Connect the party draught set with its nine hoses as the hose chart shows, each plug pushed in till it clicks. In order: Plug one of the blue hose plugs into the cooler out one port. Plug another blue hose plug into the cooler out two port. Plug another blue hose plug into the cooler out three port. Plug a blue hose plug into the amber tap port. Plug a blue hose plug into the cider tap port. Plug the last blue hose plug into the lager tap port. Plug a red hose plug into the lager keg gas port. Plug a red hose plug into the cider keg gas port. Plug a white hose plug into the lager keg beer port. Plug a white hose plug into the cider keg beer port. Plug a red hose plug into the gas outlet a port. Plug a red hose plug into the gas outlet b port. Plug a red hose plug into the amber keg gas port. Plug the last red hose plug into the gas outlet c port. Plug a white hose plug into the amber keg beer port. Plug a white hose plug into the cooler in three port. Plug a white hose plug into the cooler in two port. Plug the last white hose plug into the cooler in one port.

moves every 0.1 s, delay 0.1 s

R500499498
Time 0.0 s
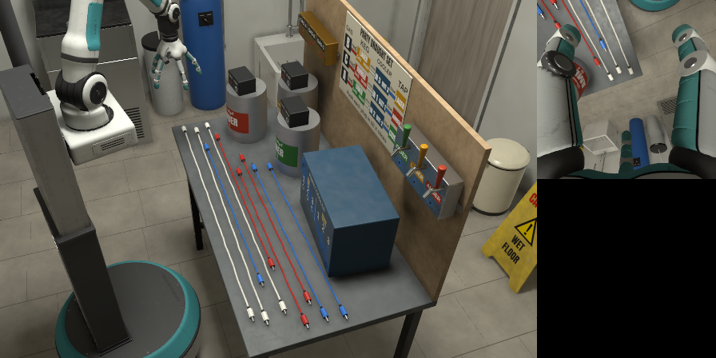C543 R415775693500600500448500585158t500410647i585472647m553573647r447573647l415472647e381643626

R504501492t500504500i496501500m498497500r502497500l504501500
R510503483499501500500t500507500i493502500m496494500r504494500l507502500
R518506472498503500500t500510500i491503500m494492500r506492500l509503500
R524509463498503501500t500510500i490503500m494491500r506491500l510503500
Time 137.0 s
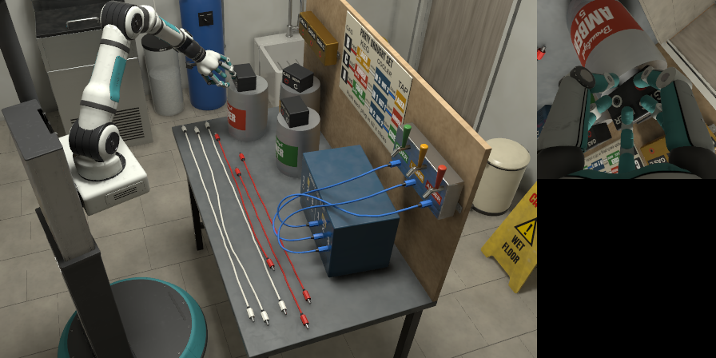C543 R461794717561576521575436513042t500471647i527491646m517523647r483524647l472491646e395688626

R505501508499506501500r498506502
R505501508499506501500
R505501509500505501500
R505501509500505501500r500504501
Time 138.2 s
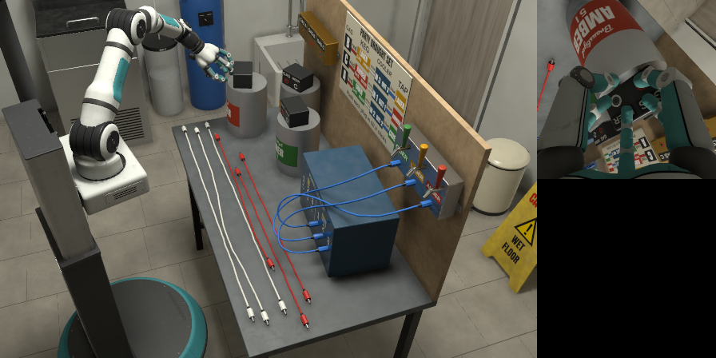C543 R460794726564576506577436496041t500471647i527491646m520522647r485522646l472491646e394698636

R507501498500501500500m503518503
Rm502518503r497508502
Rr497507502
hold
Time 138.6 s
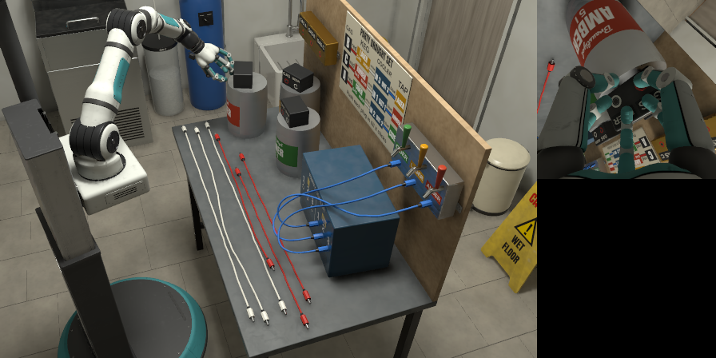C543 R460794726565576506576435496042t500471647i527491646m519523647r483523646l472491646e394698636

R505501498m502518503r497507502
R503501498
R502501498m502517504
R501501499
R499501499m502518504r498507502
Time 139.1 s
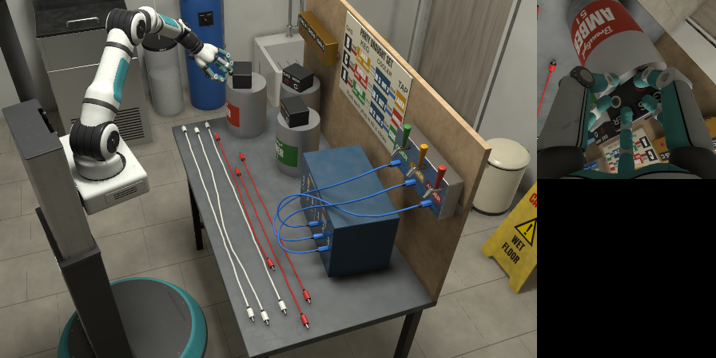C543 R459795727565576506576436496042t500471647i527491646m518523646r482523646l472491646e394698636

R498500499
R495498499
R489497499m502516503
R478497498m502512502r500501500
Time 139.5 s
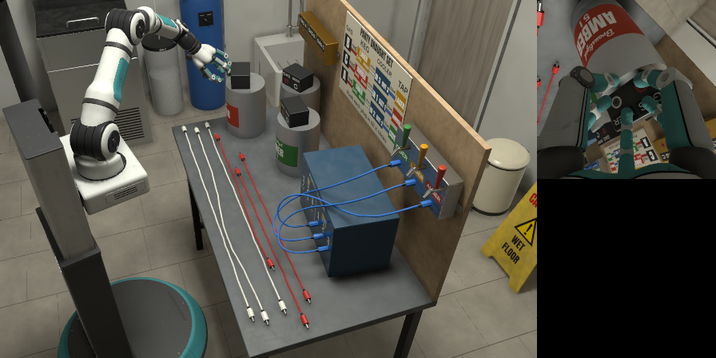C543 R457795727564576506577436496047t500471647i527491646m517528648r481528648l472491646e392698637

R470498493500501501500m500507501r502495499
R472497475500503504500m499490498
R482496455501507508500m499486497r502495499
R498498444502511512500m499486497r501497499
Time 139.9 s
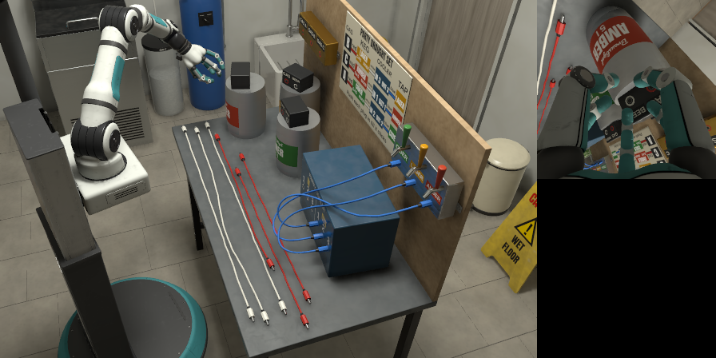C543 R446795723563578504578438494053t500471647i527491646m518538650r482526648l472491646e388694634

R511502442503515514500m499492498
R518506447504518514500
R520507453505519513500
R522508457505520512500
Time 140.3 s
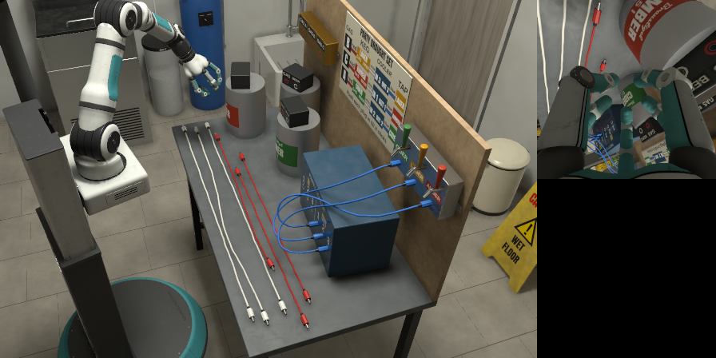C543 R448796699547588498585454474043t500471647i527491646m517524647r483524647l472491646e391683621

R522509460506520511500
R523512463506519510500
R523516467506519510500
R524523472506520510500
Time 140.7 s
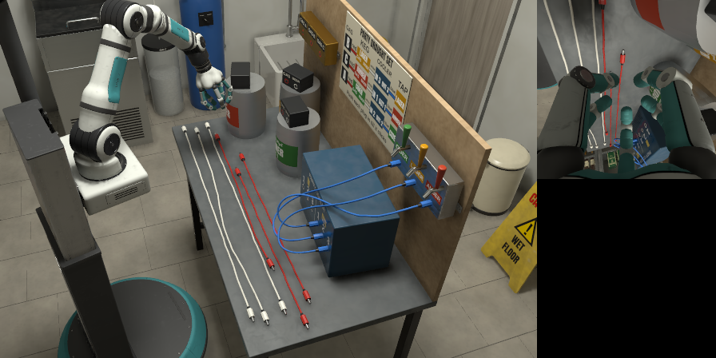C543 R457801682530595495579472446042t500471647i527491646m517524647r483524647l472491646e399680614

R524528477506520509500
R524535485506520509500
R523542492507520509500
R521548496507519508500
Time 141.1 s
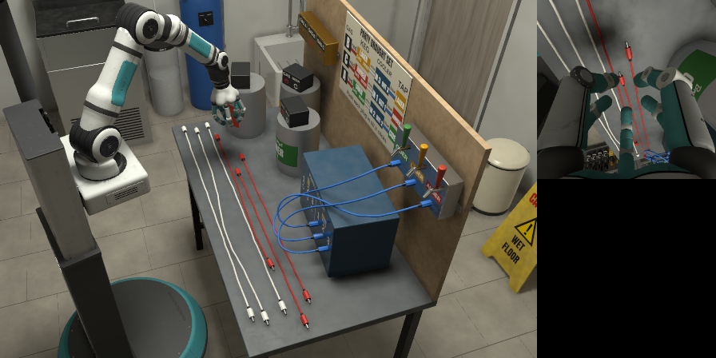C543 R467814673514599497562488423042t500471647i527491646m517524647r483524647l472491646e410685614

R518549498507518508500
R513546499506515507500
R508541499504512505500
R503533499503508503500
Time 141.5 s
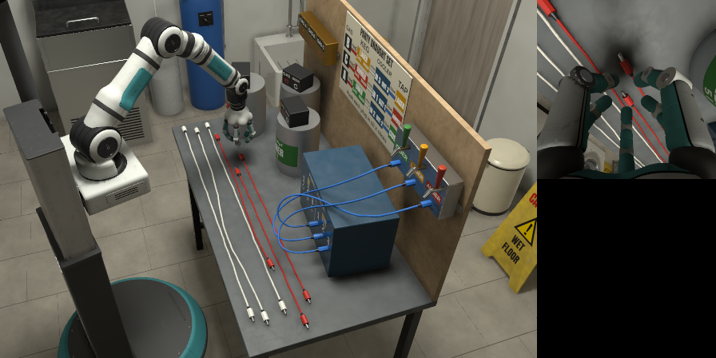C543 R475836672502600504539503408042t500471647i527491646m517524647r483524647l472491646e424699619

R501524498502506503500
R500512498
R499503499
R499499499
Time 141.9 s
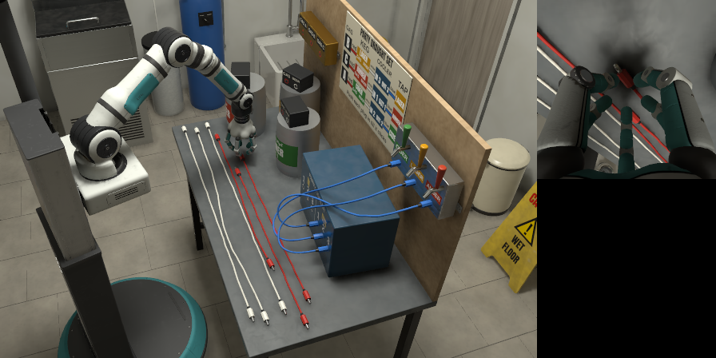C543 R476847672498600506530507405042t500471647i527491646m517524647r483524647l472491646e429707622

hold
R500501499
R500511501
R499521503
